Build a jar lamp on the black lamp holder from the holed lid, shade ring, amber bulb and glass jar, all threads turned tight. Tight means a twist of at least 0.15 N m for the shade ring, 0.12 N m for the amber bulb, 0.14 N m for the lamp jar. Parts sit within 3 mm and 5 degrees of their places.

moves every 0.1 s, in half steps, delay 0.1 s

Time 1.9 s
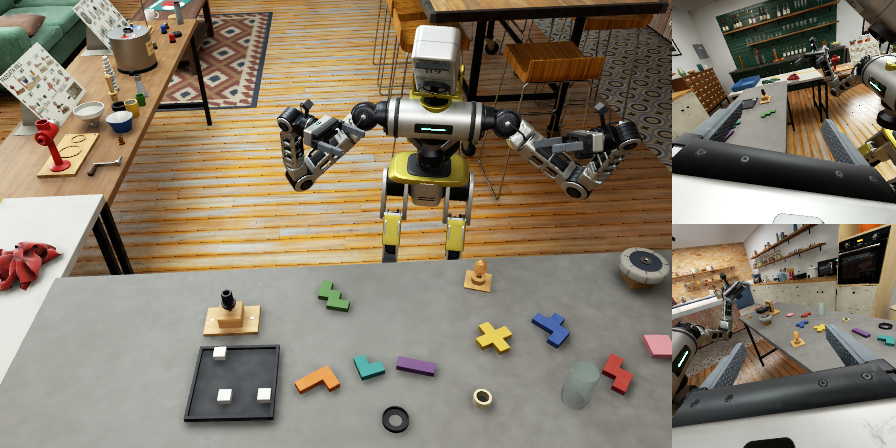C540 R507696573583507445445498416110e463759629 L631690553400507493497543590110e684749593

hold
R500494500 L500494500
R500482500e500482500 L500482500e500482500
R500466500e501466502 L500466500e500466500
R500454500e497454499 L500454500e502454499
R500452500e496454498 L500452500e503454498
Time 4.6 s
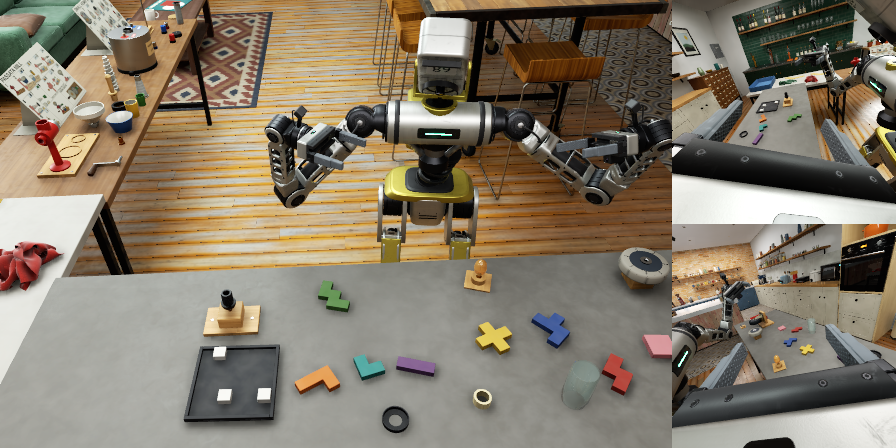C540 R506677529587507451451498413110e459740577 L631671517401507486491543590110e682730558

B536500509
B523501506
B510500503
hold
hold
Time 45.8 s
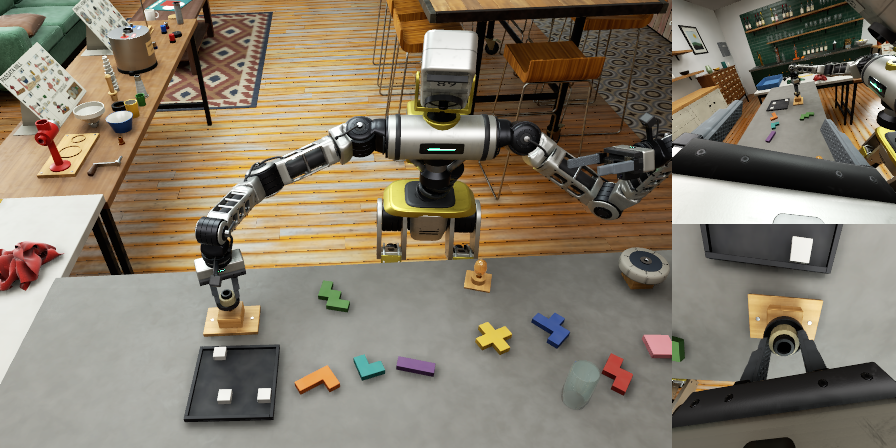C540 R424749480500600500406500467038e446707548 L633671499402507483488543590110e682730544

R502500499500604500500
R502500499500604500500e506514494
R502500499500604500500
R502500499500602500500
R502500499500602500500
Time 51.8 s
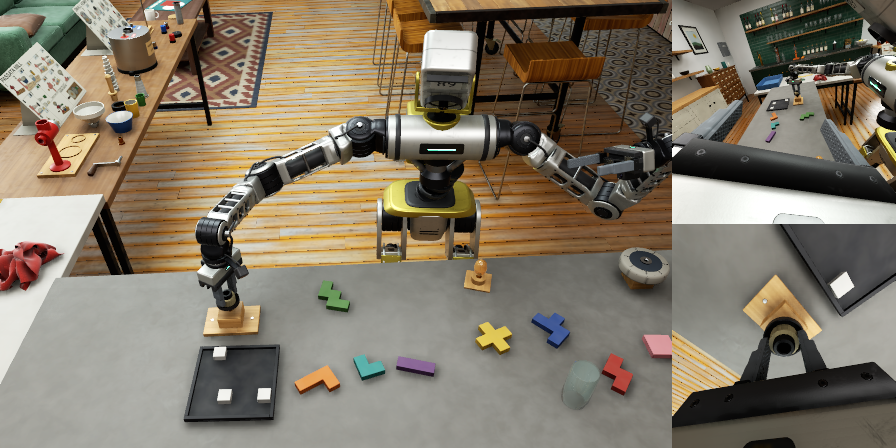C540 R424749480500600500454500411038e445707548 L633671499402507483488543590110e682730544

R502500499500606500500
R502500499500606500500
R502500499500606500500
R502500499500606500500
R502500499500606500500
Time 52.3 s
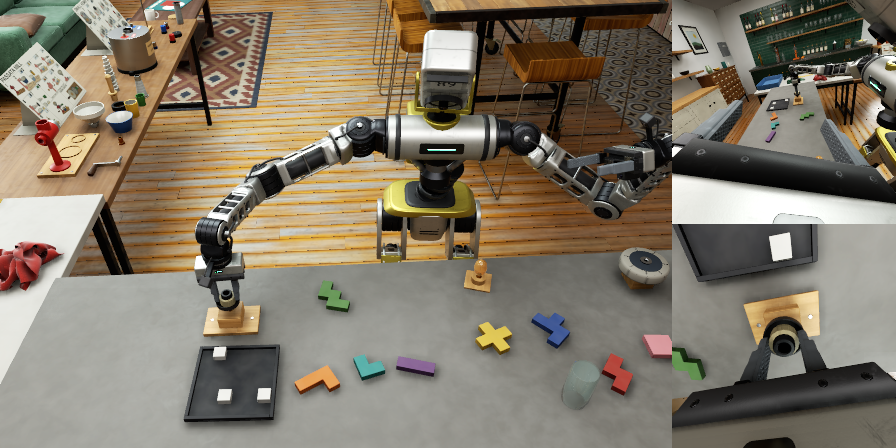C540 R424749480500600500400500502038e446708547 L633671499402507483488543590110e682730544

R502500499500606500500
R502500499500606500500
R502500499500606500500
R502500499500608500500
R502500499500608500500
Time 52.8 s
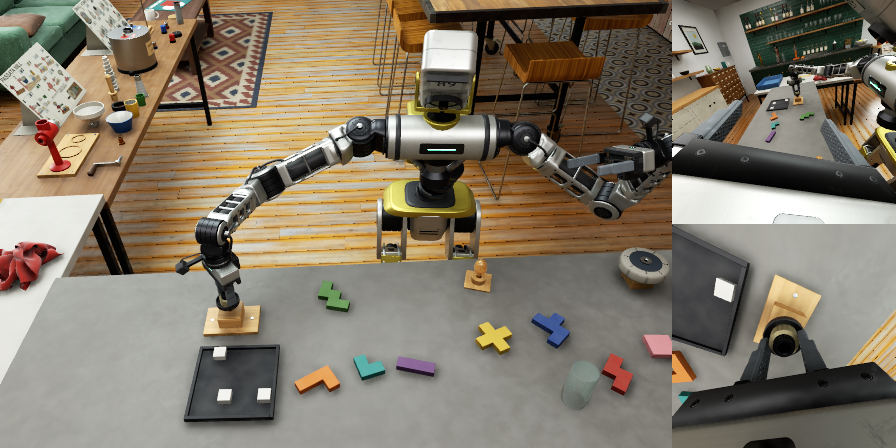C540 R424749480500600500448500585038e446709547 L633671499402507483488543590110e682730544

R502500499500606500500
R502500499500606500500
R502500499500606500500e506512494
R502498499500606500500
R502498499500606500500
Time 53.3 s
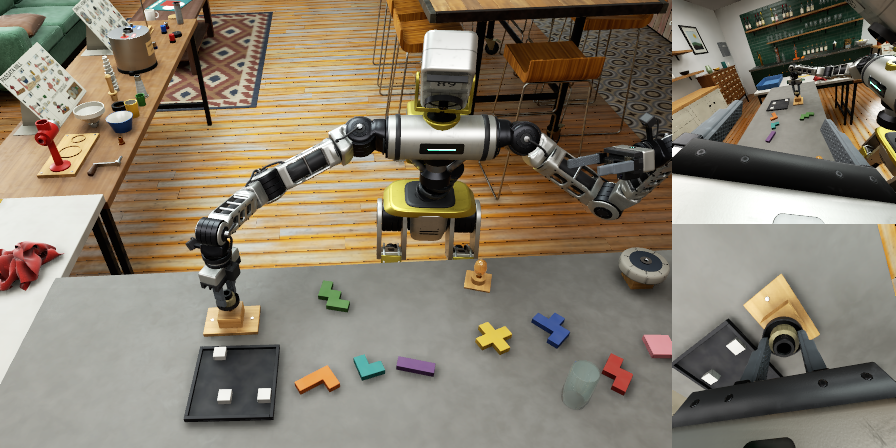C540 R424749480500600500536500593038e447711546 L633671499402507483488543590110e682730544

R502498499500606500500
R500498500500604500500
R500498500500590500500
R499500503500572500500
R501500502500542500500
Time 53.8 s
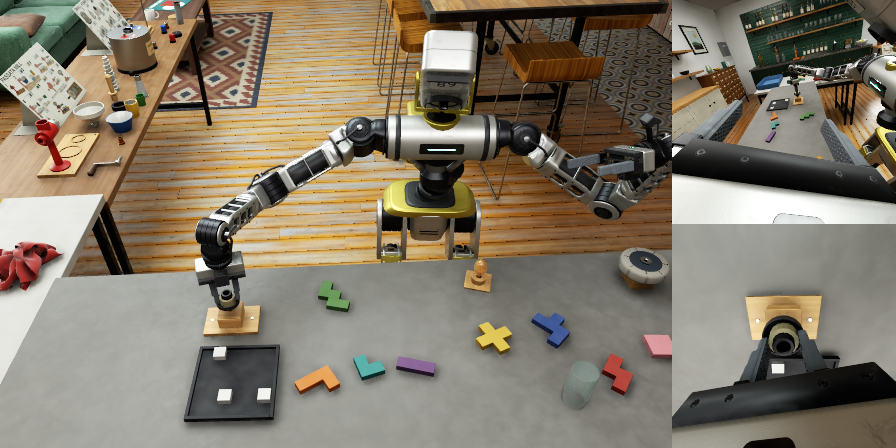C540 R424749480500600500599500517039e448713545 L633671499402507483488543590110e682730544

R500500500500516500500
hold
hold
R501500502500502500514
hold
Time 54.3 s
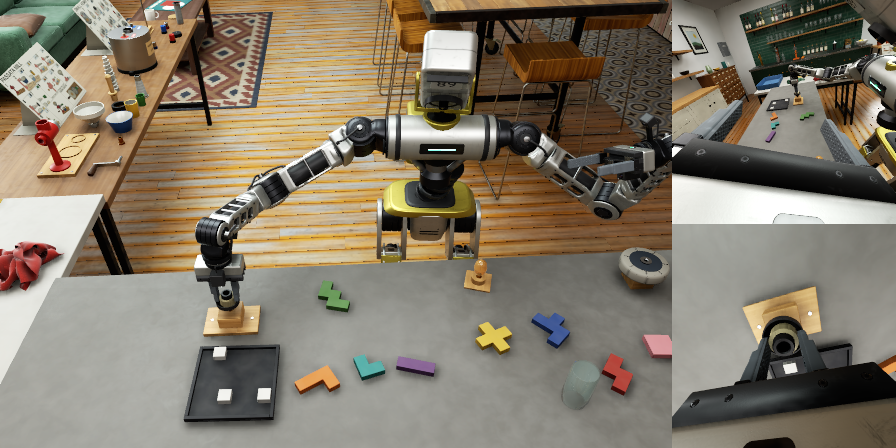C540 R424749480500600500600500499038e449713545 L633671499402507483488543590110e682730544

hold
hold
R500490500500500500505
R500472500
R513458501501490497505
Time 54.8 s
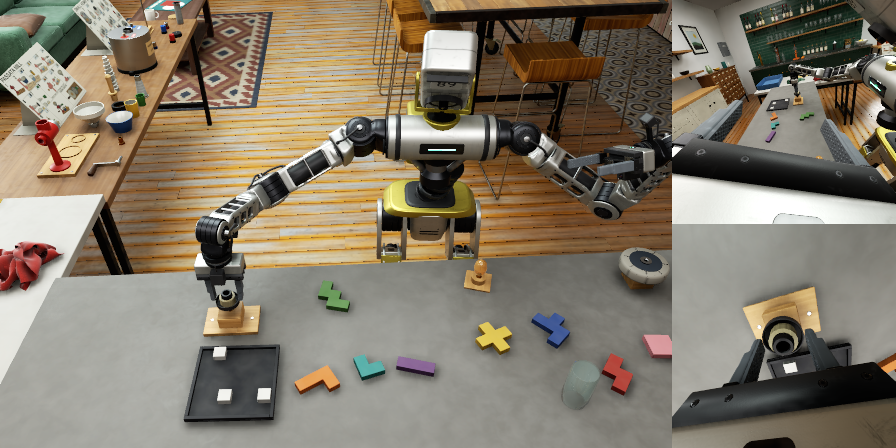C540 R424747480500600500600500498057e448713545 L633671499402507483488543590110e682730544

R539454506498470494500
R571464511495446492500
R596484517492424488500e482502538
R612498519490412485500e475486547
R620502520488410484500e474470548
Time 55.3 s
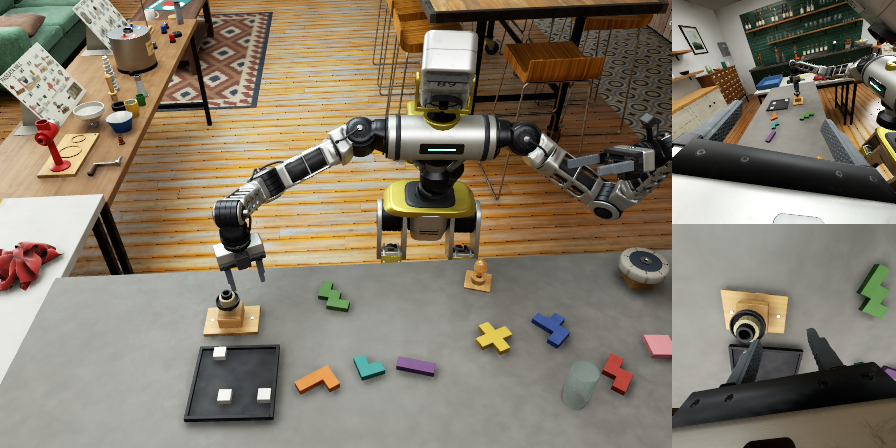C540 R441739483508600498590494543062e446712549 L633671499402507483488543590110e682730544

R621504522485410484500
R620502520480410484500
R619502519479410485500
R618500521475412487500
R620500520472412487500
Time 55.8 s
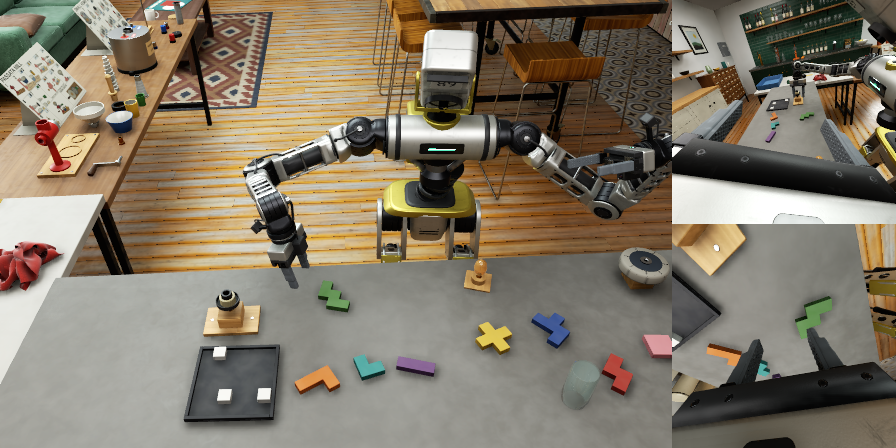C540 R474740488524597494526499597062e442710557 L633671499402507483488543590110e682730544

R619500519469412489500
R619500519466414488500
R619500519465416489500
R617500520461418492500
R617500520459418491500
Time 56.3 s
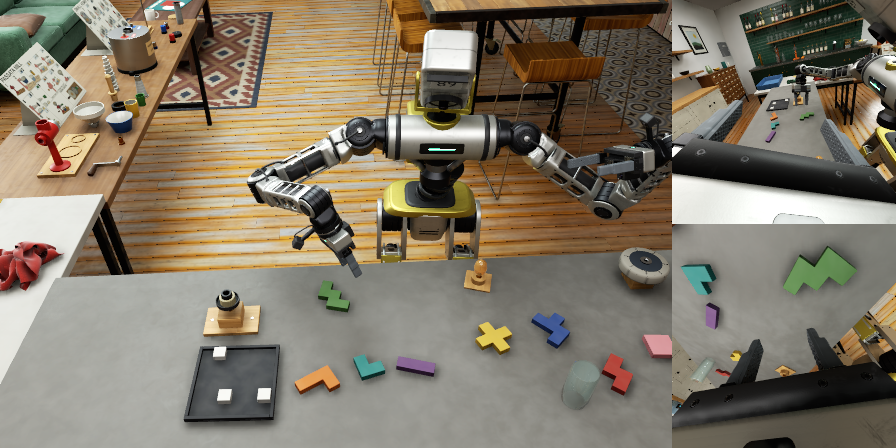C540 R506740494539592491450530581062e445715554 L633671499402507483488543590110e682730544

R617500520457420492500
R616500518454422491500
R616498518451422494500
R616498521449424495500
R616498521446426494500
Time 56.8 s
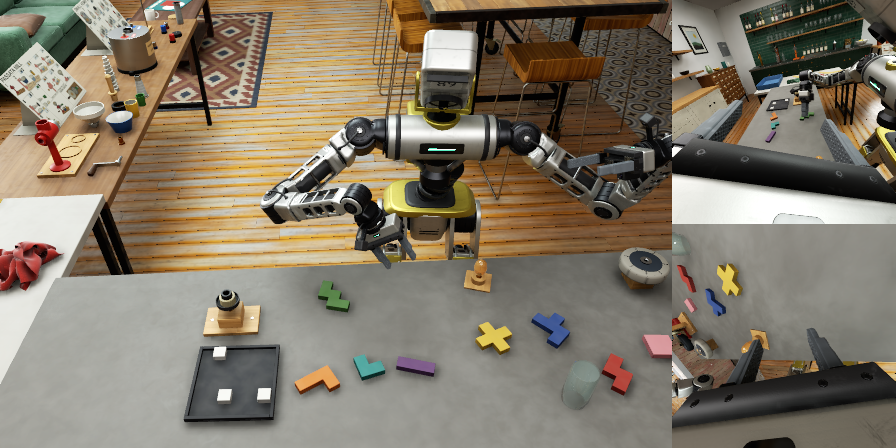C540 R538740499553584487416554507062e454725544 L633671499402507483488543590110e682730544

R615498519445428495500
R615498519440430496500
R615498519438432497500
R615498519438434497500
R613498517437438498500
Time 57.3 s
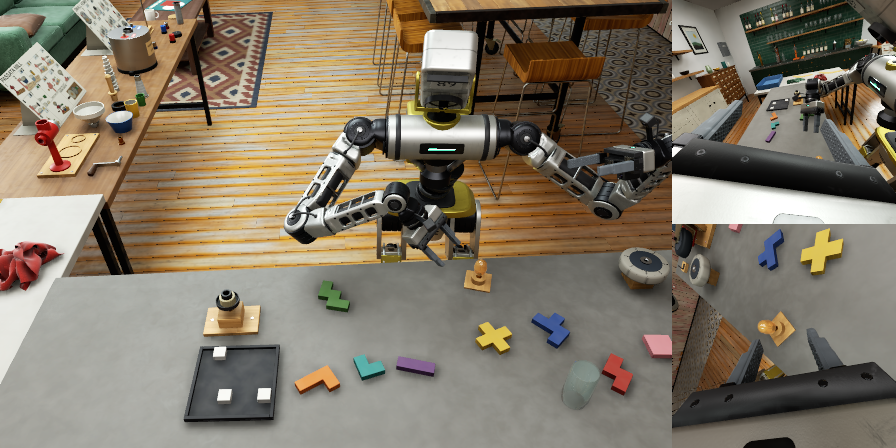C540 R570739505566574484441537428062e471733531 L633671499402507483488543590110e682730544

R601504516441446497500
R580512513451458498500
R550522508468472499500
R521528503487488499500
R503526501
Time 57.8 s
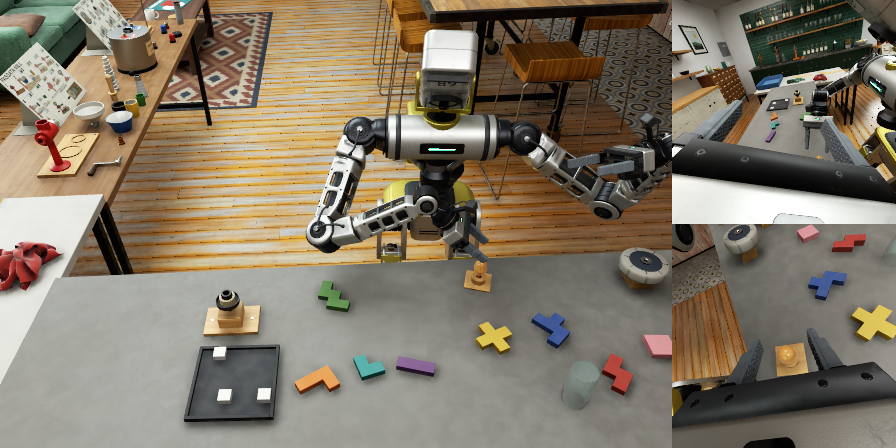C540 R592742509574565483477500403062e486736524 L633671499402507483488543590110e682730544

R498516497500502500500
hold
hold
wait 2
R505512504
R510524508500500500494
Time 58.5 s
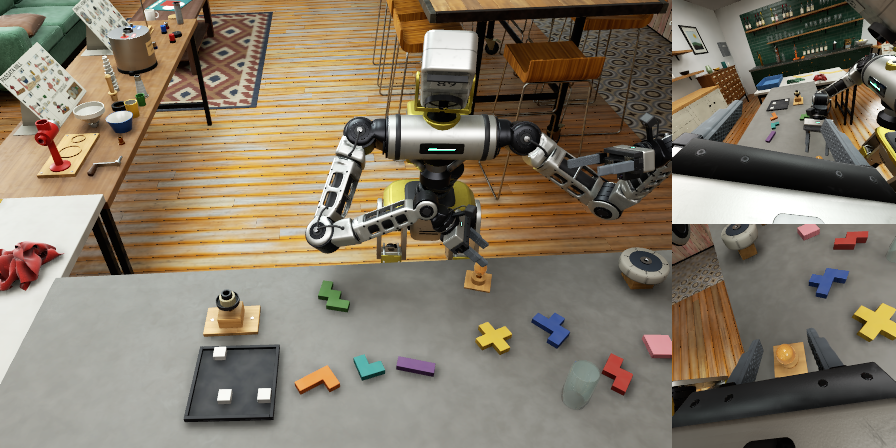C540 R592745509574565482477500403062e485738525 L633671499402507483488543590110e682730544

R508534509
R503542505500500500489
R501548502
R500546500500500500497
R500536500
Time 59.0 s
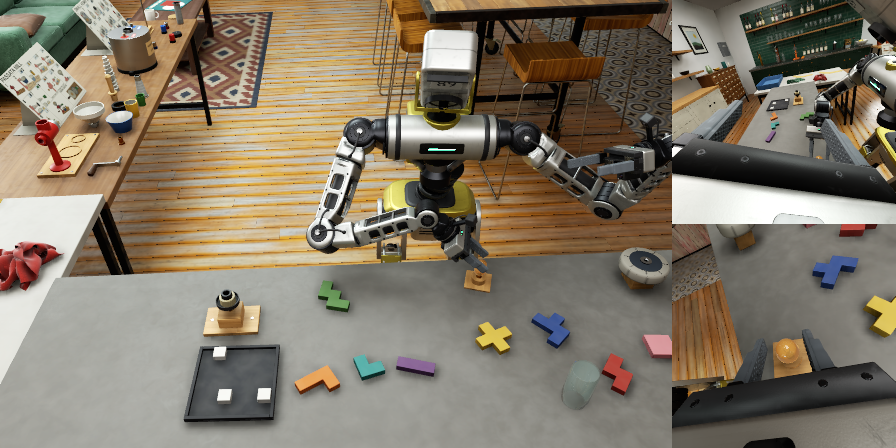C540 R593754510574565483477500403050e485742530 L633671499402507483488543590110e682730544

R500524500
R499514498
R500506500
hold
hold
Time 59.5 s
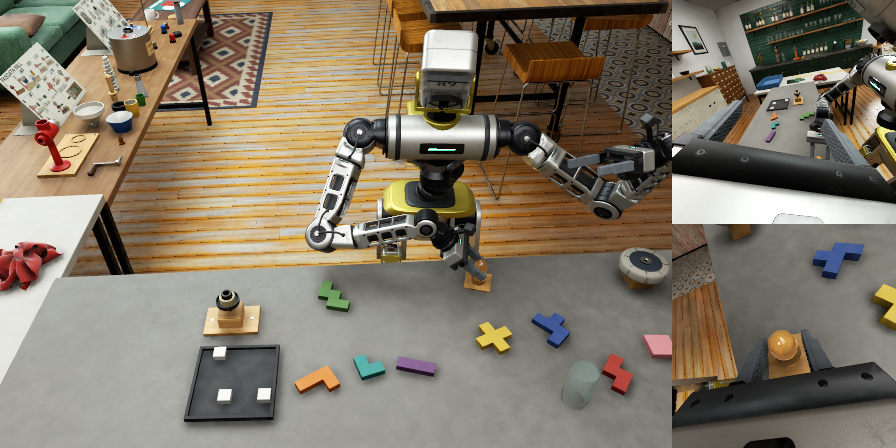C540 R593761510574565482477500403047e484745532 L633671499402507483488543590110e682730544

R500500500
hold
hold
R500500500500500500477
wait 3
R500492500
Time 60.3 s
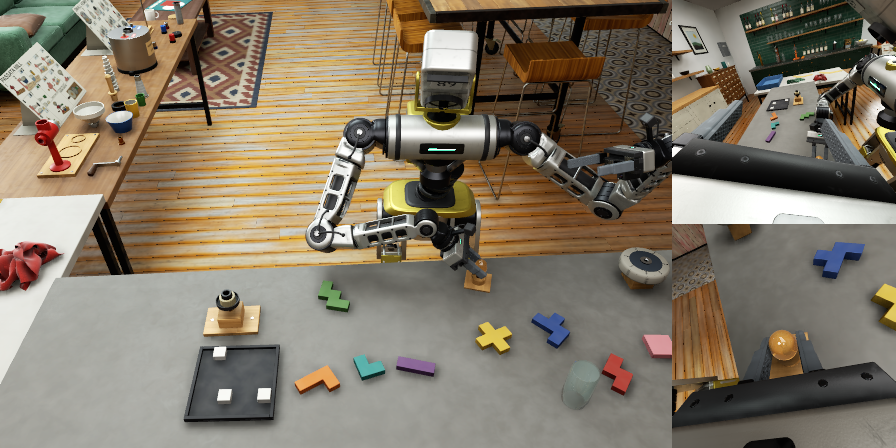C540 R593761510574565482477500403033e484745532 L633671499402507483488543590110e682730544

R500478500
R500462500
R500452500
R478450495504508502500
R440460488511520510500
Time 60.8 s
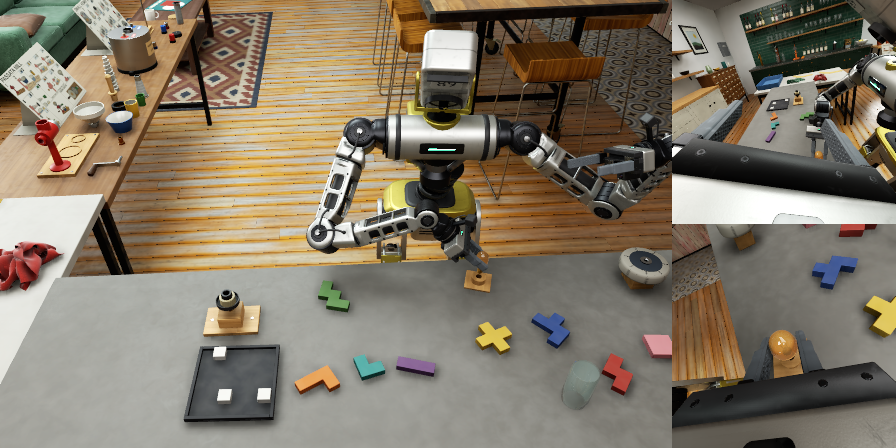C540 R593752510573566482476500403033e485742529 L633671499402507483488543590110e682730544

R407470481514530515500
R386480478515538516500e432462513
R377486475515542516500
R374488474515544516500
R375488476515544516500
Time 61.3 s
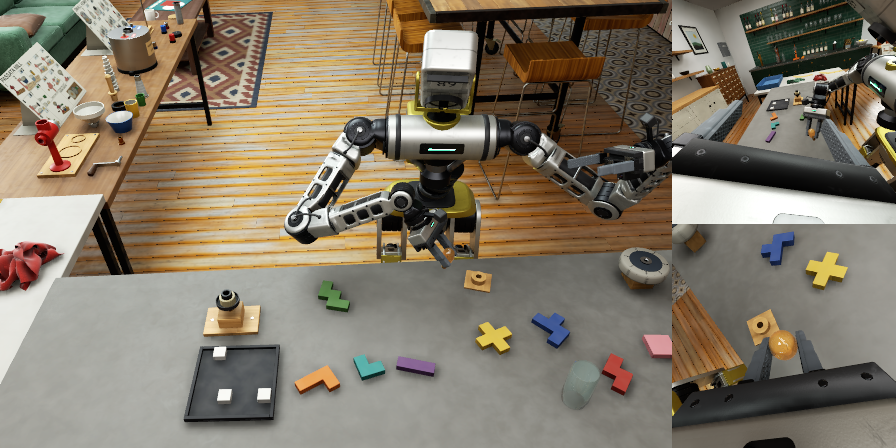C540 R565745504556577470446507416033e471734531 L633671499402507483488543590110e682730544

R375488476512546516500
R374486474509546513500
R372486475508548512500
R373486477506548513500
R373486477503548512500
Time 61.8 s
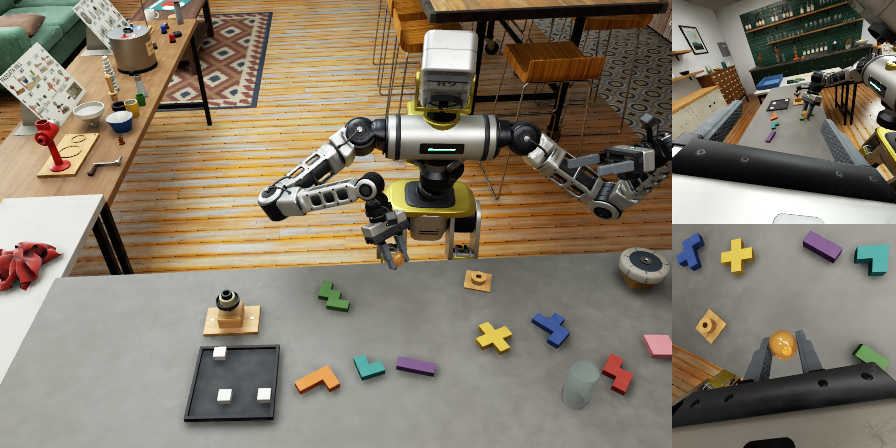C540 R530741498530586459415505448033e453722544 L633671499402507483488543590110e682730544

R373484477502548511500
R373484477499548510500
R373484477497548509500
R373482477494548509500
R374482478493548507500
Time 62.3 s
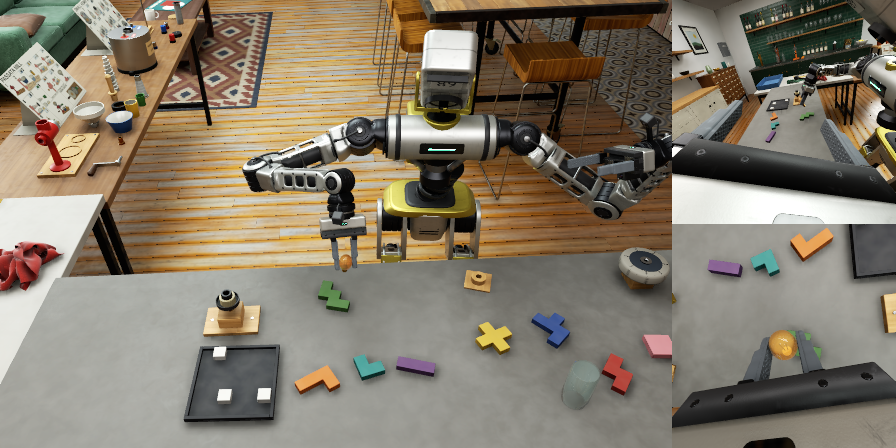C540 R495737491502587451400497491033e441710560 L633671499402507483488543590110e682730544

R374480478490548506500
R374480478488546508500
R376480477487546509500
R374482478484546508500
R374480478481544507500
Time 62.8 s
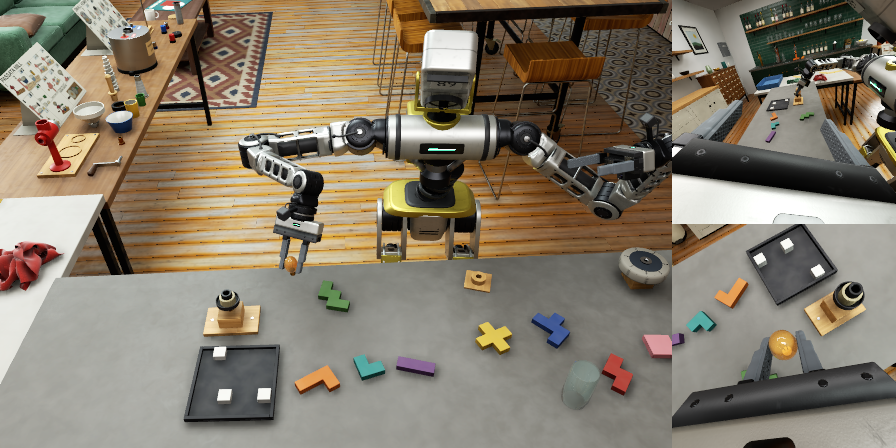C540 R464732486476582448405493532033e438700573 L633671499402507483488543590110e682730544

R376478480478542507500
R378478481478542507500
R391486482478538507500
R412498485481530507500
R441512490487518506500
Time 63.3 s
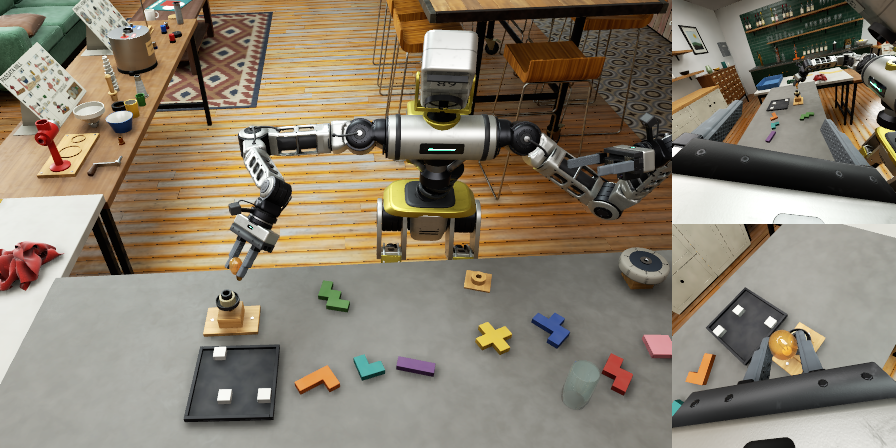C540 R429727480449568448428498569033e437696578 L633671499402507483488543590110e682730544

R476524496494508502500
R496526500
R502514499
R502506499
hold
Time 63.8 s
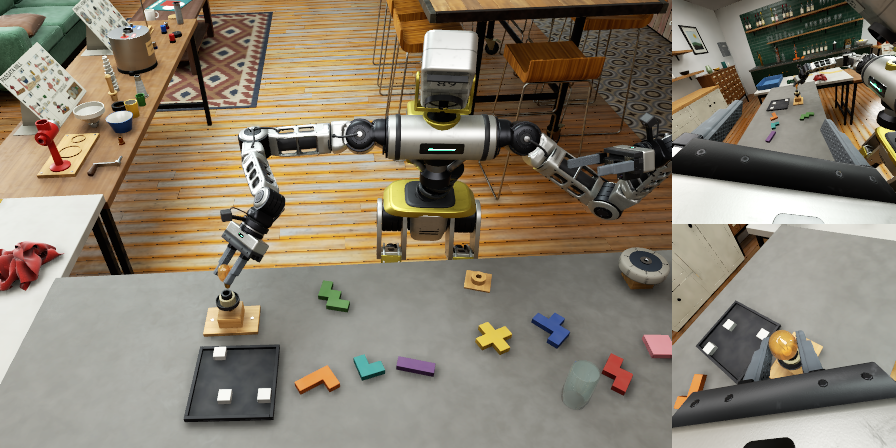C540 R423731479444565448432500573033e437696578 L633671499402507483488543590110e682730544

hold
hold
R495506496497500502500
R490514492495500503500
R492516495497500502500
R497514499
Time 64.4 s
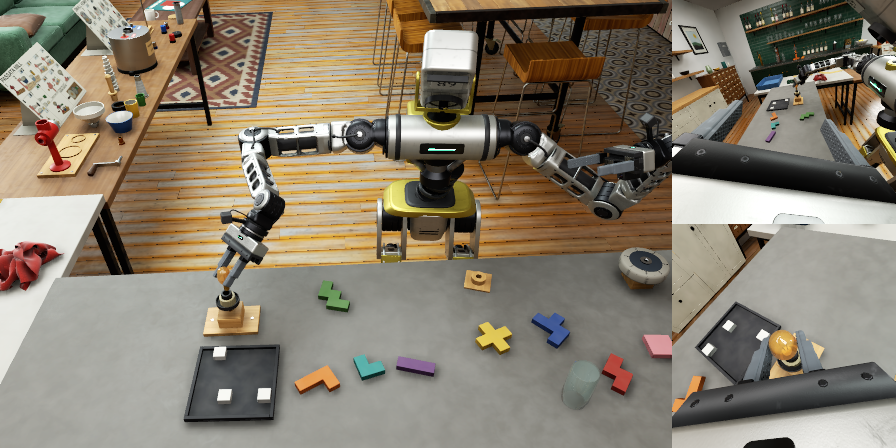C540 R422733478444564447432500573033e437697578 L633671499402507483488543590110e682730544

R500512500
R500514500
R500514500
R500512500
hold
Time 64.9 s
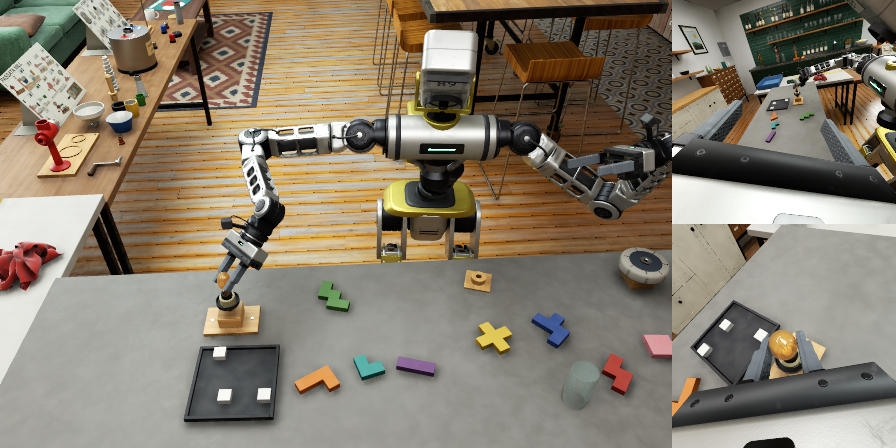C540 R422737478443563447432501573033e437697578 L633671499402507483488543590110e682730544

hold
R501504502500500500513
hold
hold
hold
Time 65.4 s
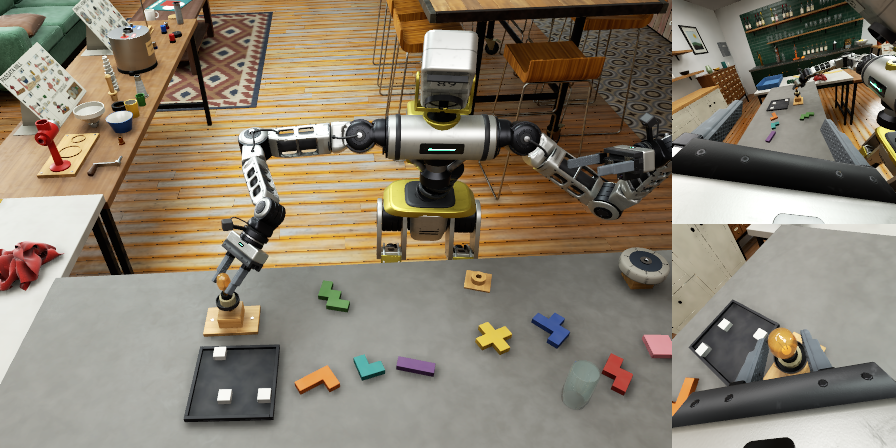C540 R422738478443563447432501573046e437697578 L633671499402507483488543590110e682730544

R500500500504500495500
R500500500510500489500
R500500500519500481500
R503500501528500473500
R504500502532500468500e505522456
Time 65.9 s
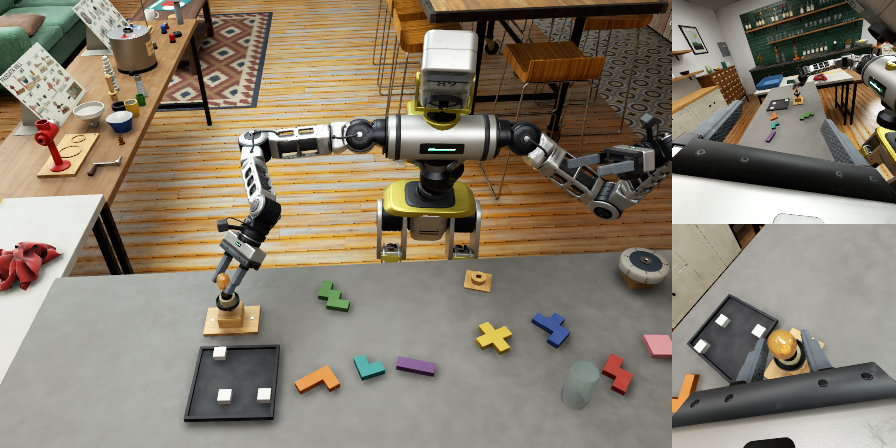C540 R422738478449571452432500573046e437699576 L633671499402507483488543590110e682730544

R504502502534500464500
R504500502536492463500
R507502503537476465500
R507502503537456472500
R507502503535436477500
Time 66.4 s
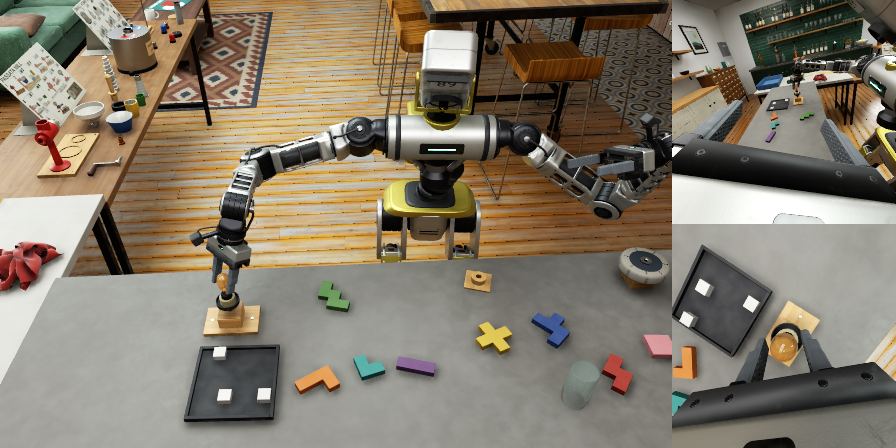C540 R423738479479595477426500568046e440705561 L633671499402507483488543590110e682730544

R504500502532418484500
R502500503528404492500
R499500503519422497479
R499502503508462502500
R498502501501514502500
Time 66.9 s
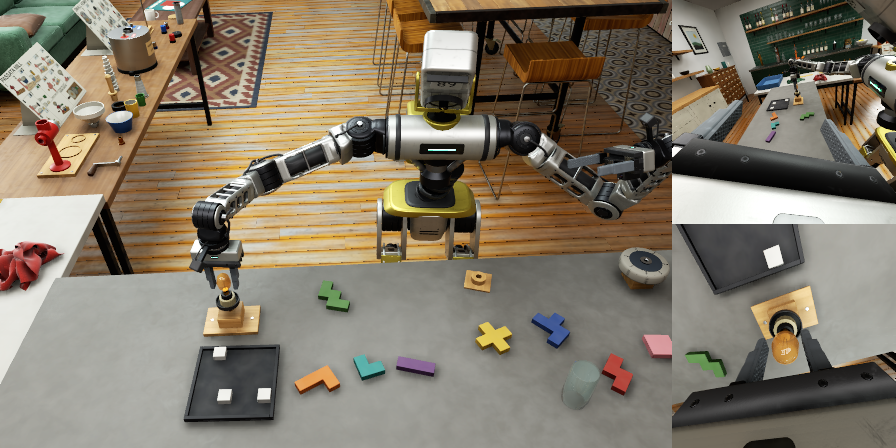C540 R424738480501600499400501502045e446703546 L633671499402507483488543590110e682730544

R501502502500564500500
R501502502500594500500
R501502502500602500500
R501502502500604500500
R503502501502606499500
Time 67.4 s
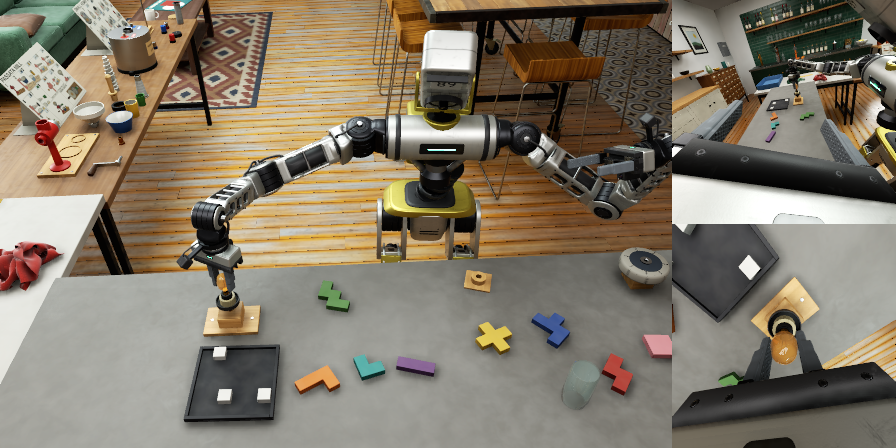C540 R424738480500600500416500555033e446704545 L633671499402507483488543590110e682730544

R503502501502606499500
R503502501500606500500
R503502501500604500500
R503502501500604500500
R502502499500606500500
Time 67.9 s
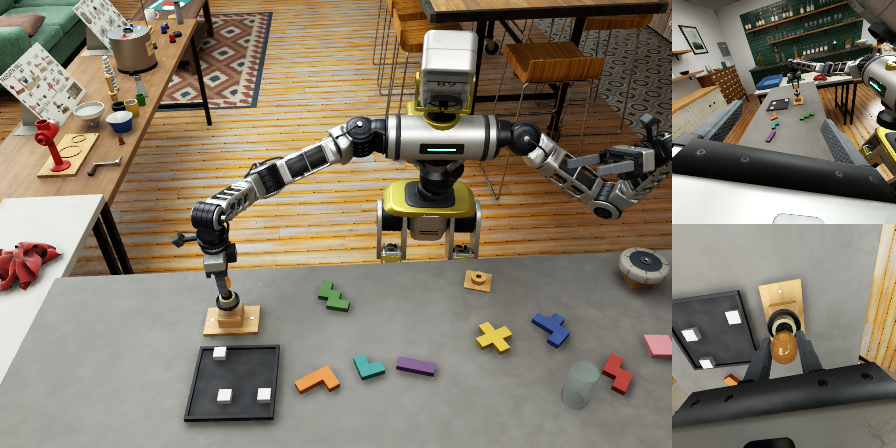C540 R424738480500600500490500599033e447705545 L633671499402507483488543590110e682730544

R502502499500606500500
R502502499500604500500
R502502499500604500500
R502502499500606500500
R502502499499604498500
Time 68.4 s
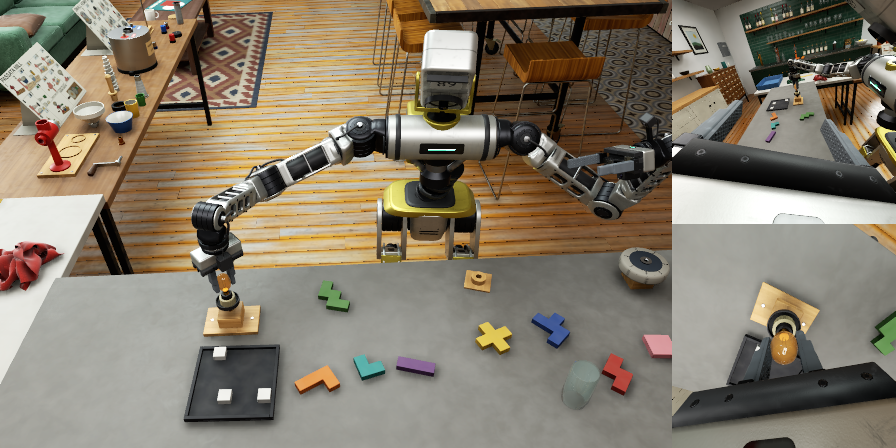C540 R424738480500600500583500556033e447707544 L633671499402507483488543590110e682730544

R501502497499580498500
R501502497500538500500
R501502497500510500500
hold
hold
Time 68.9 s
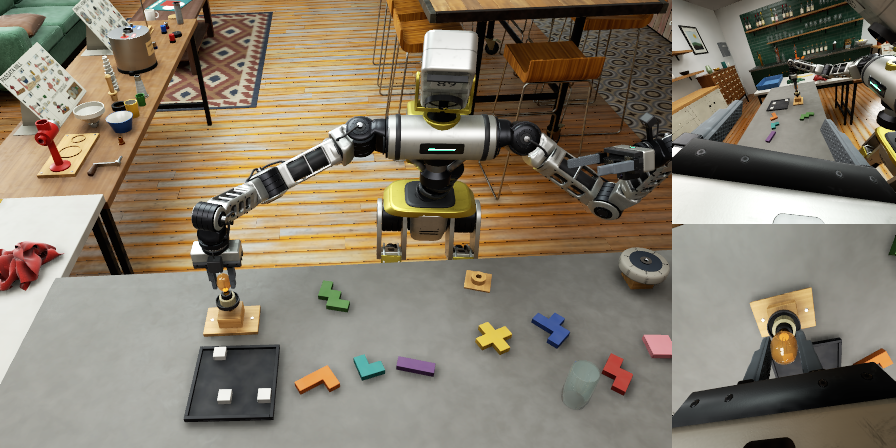C540 R424738480500600500600500502033e448708543 L633671499402507483488543589110e682730544

R500500500500500500500
hold
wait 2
R501502497500498500513
R501502497499488498500
R502500499500454500500
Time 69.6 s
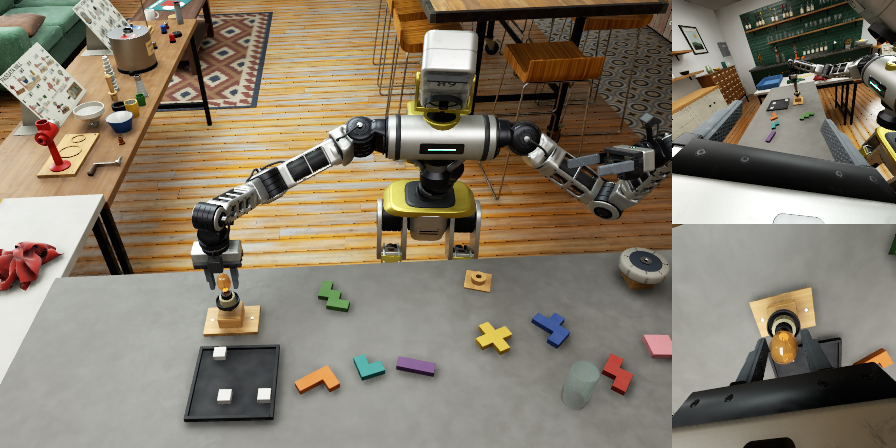C540 R424739480500600500600500504046e448708543 L633671499402507483488543590110e682730544

R498500501500416500500
R500500500500400500500
R500500500500396500500
R500500500500396500500
R498500501500396500500
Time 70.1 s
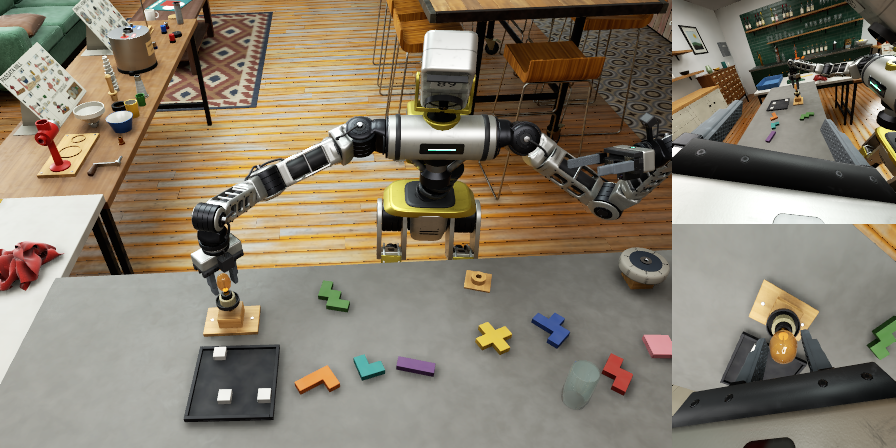C540 R424739480500600500566500575046e447706544 L633671499402507483488543590110e682730544

R500498500500396500500
R500498500500396500500
R500500500500396500500
R500500500500396500500
R500500500500396500500
